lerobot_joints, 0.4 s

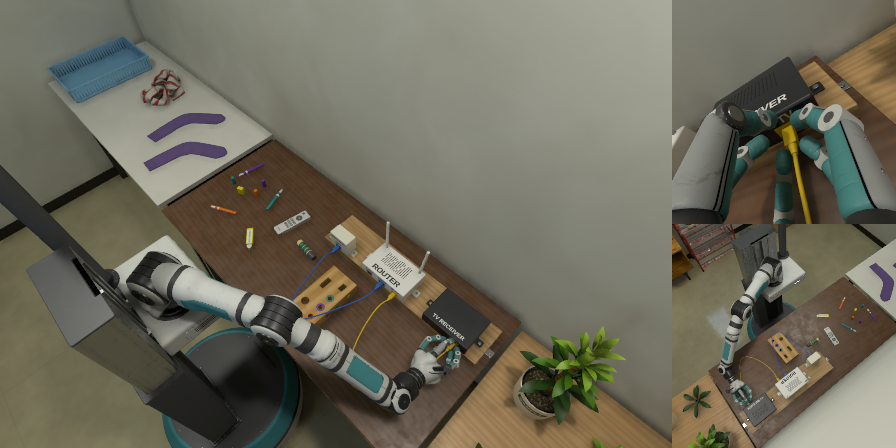R joints 66 81 55 99 61 39, 574 -617 825, 96 -5 -26, -26 -8 -96, 35, tips 0 -25 146, 23 -8 147, 14 21 146, -15 21 147, -23 -7 147. Torso joints 676. Base. Camera 66 -733 2049, 39 46 -80, 72 -70 -5
{"j1.pos": 65.8, "j2.pos": 81.3, "j3.pos": 55.0, "j4.pos": 99.2, "j5.pos": 60.6, "j6.pos": 39.3, "grip.pos": 22, "thumb_x.pos": 0.0, "thumb_y.pos": -24.6, "thumb_z.pos": 146.5, "index_x.pos": 22.7, "index_y.pos": -7.6, "index_z.pos": 146.9, "middle_x.pos": 14.4, "middle_y.pos": 20.8, "middle_z.pos": 146.4, "ring_x.pos": -15.1, "ring_y.pos": 21.0, "ring_z.pos": 146.7, "little_x.pos": -23.0, "little_y.pos": -7.1, "little_z.pos": 146.7, "t1.pos": 675.9, "forward.pos": 0.0, "left.pos": 0.0, "turn_left.pos": 0.0}

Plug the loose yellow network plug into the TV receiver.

{"j1.pos": 66.6, "j2.pos": 78.3, "j3.pos": 58.5, "j4.pos": 96.7, "j5.pos": 59.4, "j6.pos": 40.0, "grip.pos": 22, "thumb_x.pos": 0.0, "thumb_y.pos": -24.8, "thumb_z.pos": 146.5, "index_x.pos": 23.6, "index_y.pos": -8.1, "index_z.pos": 147.0, "middle_x.pos": 14.6, "middle_y.pos": 20.7, "middle_z.pos": 146.2, "ring_x.pos": -15.2, "ring_y.pos": 20.5, "ring_z.pos": 146.8, "little_x.pos": -23.8, "little_y.pos": -7.4, "little_z.pos": 146.8, "t1.pos": 675.9, "forward.pos": 0.0, "left.pos": 0.0, "turn_left.pos": 0.0}
